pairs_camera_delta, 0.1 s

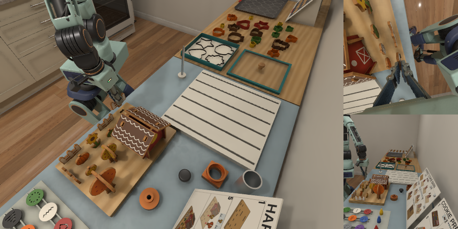R -216 -59 691, 11 46 88, -83 -45 34, 6. Base. Camera 609, 0 -61 -79

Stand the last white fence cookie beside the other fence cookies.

position x=-1 y=+11 z=+13 rotation rx=-0.3 ry=-0.2 rz=+0.1 grip=+1 | base forward=+0 left=+0 turn_left=+0.0
